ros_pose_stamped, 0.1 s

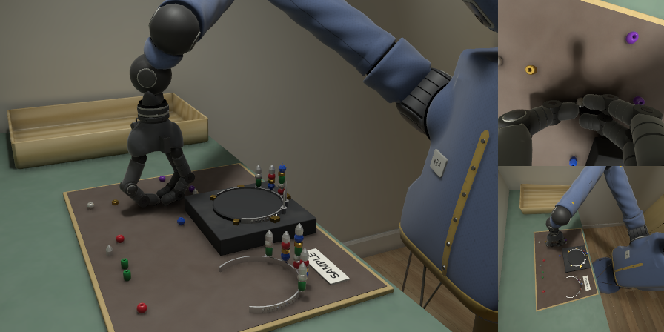R 733 -125 795, 0 0 -100, -92 -40 0, 2, tips 0 -15 158, 15 12 160, -15 8 159. Base. Camera 767 856 1262, -20 -91 -37, -98 22 0
pose: {position: {x: 0.7330, y: -0.1251, z: 0.7949}, orientation: {x: -0.837, y: 0.548, z: 0.002, w: 0.000}}
gripper: {position: 0.0024}
thumb: {thumb_x: 0.0000, thumb_y: -0.0148, thumb_z: 0.1581}
index: {index_x: 0.0152, index_y: 0.0121, index_z: 0.1597}
middle: {middle_x: -0.0152, middle_y: 0.0081, middle_z: 0.1590}
base: {forward: 0.0000, left: 0.0000, turn_left: 0.000}

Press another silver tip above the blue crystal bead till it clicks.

pose: {position: {x: 0.7323, y: -0.1246, z: 0.8024}, orientation: {x: -0.837, y: 0.548, z: 0.002, w: 0.000}}
gripper: {position: 0.0000}
thumb: {thumb_x: 0.0000, thumb_y: -0.0063, thumb_z: 0.1534}
index: {index_x: 0.0152, index_y: 0.0041, index_z: 0.1557}
middle: {middle_x: -0.0152, middle_y: 0.0042, middle_z: 0.1558}
base: {forward: -0.0002, left: -0.0003, turn_left: 0.000}
